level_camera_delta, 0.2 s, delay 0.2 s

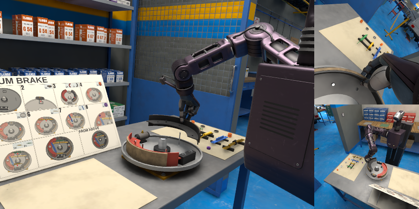R 121 251 897, -12 98 -14, 65 19 74, 2, tips 11 31 104, 20 45 104, 5 47 104, -9 36 47, -18 35 43. Base. Camera 378, 2 22 98, 100 -8 0

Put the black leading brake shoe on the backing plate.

R501514501500502500498t506537477i496484492m499480487r500500500l500500500 B500500500
